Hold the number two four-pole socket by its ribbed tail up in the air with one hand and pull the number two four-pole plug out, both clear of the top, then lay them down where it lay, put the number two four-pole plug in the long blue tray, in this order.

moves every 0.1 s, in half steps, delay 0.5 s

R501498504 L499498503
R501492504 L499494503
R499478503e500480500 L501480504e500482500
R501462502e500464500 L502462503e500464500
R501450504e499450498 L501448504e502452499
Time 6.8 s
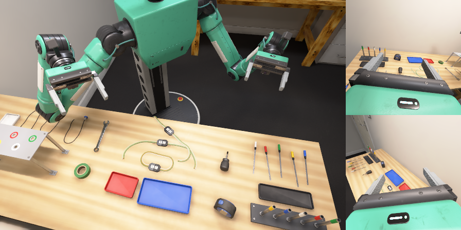C553 R431604336552537423424478439110e356664382 L572624373459512410409497541110e584696472

R501446504e495446496 L501446504e504452495
R499450503e496450498 L501452502e502454496
R501456502e500458500 L501458502e500458500
R502468503e506472506 L499468503e494466506
R501484504e504488507 L501484504e493480507
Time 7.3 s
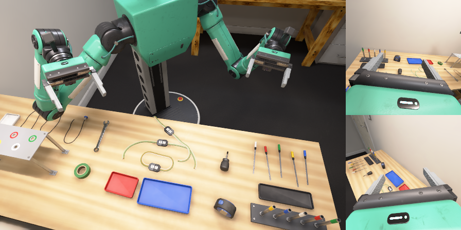C553 R431598336552537423424478439110e356660382 L572618373459512410409497541110e585692471

hold
hold
hold
hold
R513514501504500502500 L487508502501506497497
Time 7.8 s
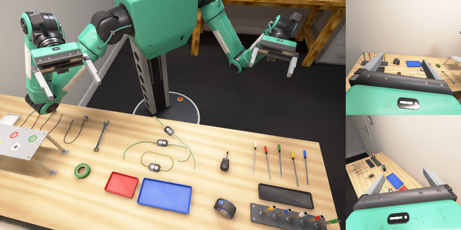C553 R431588336552537423424478439110e356648382 L572608373459512410409497541110e585680471

R527534497509500503494 L469520501503512493491
R544558490516500506500 L451536499507520488500
R553576486521498510489 L438546500509528485494
R560588489524498511500 L431552500509532485500
R562592492524498511494 L428554500511532483493e494498487
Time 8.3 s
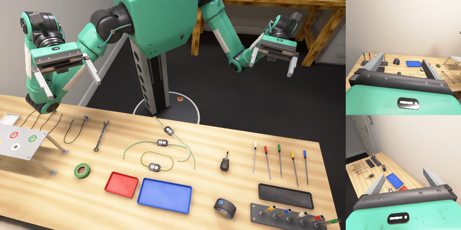C553 R431588336552537423424478439110e356648382 L572608373459512410409497541110e584679472

R560594501524500511500 L425554499511532483500e492498481
R559596509524500511494 L425554499510534482494e494494480
R559596516524498511500 L426554501510534482500e495492477
R559596524524498511493 L429554501511534483493
R553594530523498509500 L429556501511532483500
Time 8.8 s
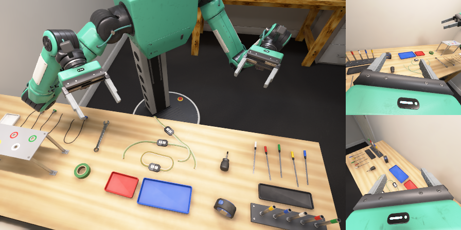C553 R444607332549554431426484435093e354645383 L557620371442524422421504561088e584679472

R553594537522498507493 L429554501510532482494
R552594542519498507500 L429554501510532482500
R550592546516498506493 L429554501511534483493
R549590552513498506500 L432554502511532483500e477488458
R545588557511500505492 L432554502510532482494e473488456
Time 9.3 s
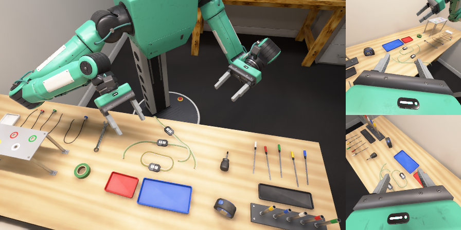C553 R460634335542572445428491432080e352633377 L537635370427541446444508582075e582678467

R541586562509500503500 L432554502510532482500e473484456
R536584565509500503493 L435554503510532482494e473482456
R532582567 L436552504508532483500e470482455
R528576568504500502500 L440550504507528486500e468486459
R521564565 L445548503506516491500e467498476
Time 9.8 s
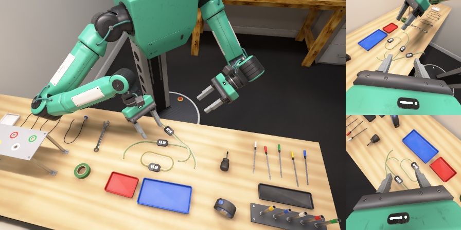C553 R473660346538582458429497430058e365648373 L518650370422557474472507596056e579675457

R516552557 L451546501e470512494
R511540546 L459538503
R509528535 L471530503
R504514521 L482516502
hold
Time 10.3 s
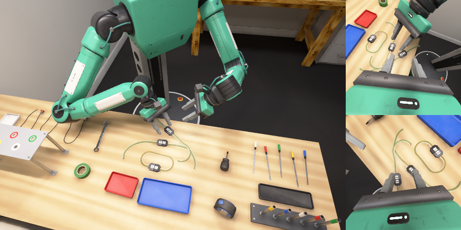C553 R481682362536585463428499430051e374665379 L501665369428570500500501600050e571671446

hold
hold
hold
hold
R502498503 L502496503
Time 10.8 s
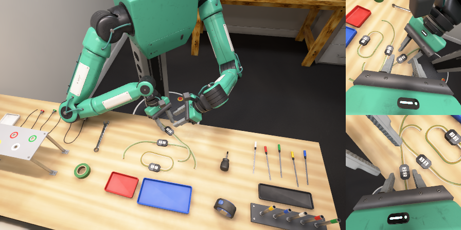C553 R483690371536585463428499430051e376672385 L492673369429570501501500600050e565674446

hold
R501496504 L501496504
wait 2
R501500502
R500504500
R498508501
R498508501500502500500
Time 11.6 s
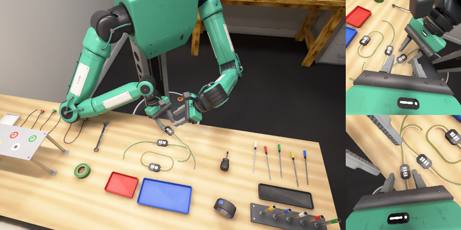C553 R484690371536586463429500430051e377673385 L492672370429570500501500600050e566674446

R498510501
R498510501
R498510501500502500491
R498510501
R500510500
R500510500
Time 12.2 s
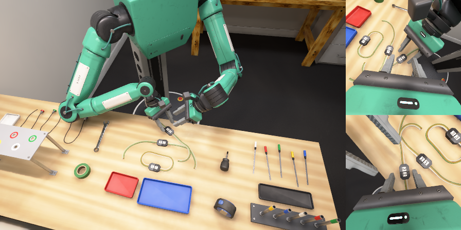C553 R483692371536586463428500430051e376672386 L492672370429570500501500600050e566674446

R499510503
R499508503
R499504503
R501502502
R501502502
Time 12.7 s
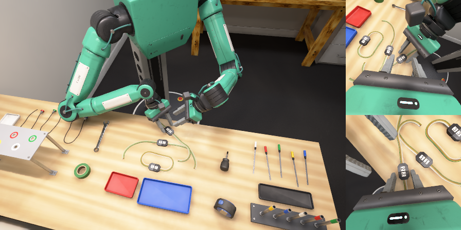C553 R483695370535586462427500431042e374673387 L492672370429570500501500600050e566674446

R501504502
hold
R501498502
hold
hold
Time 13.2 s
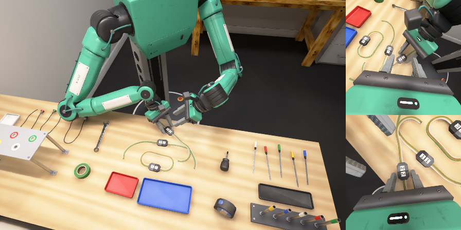C553 R483697370535586462427500431042e374673388 L492672370429570500501500600050e566674446

R499498503
hold
hold
R501498502500500500460
R501498502500500500460
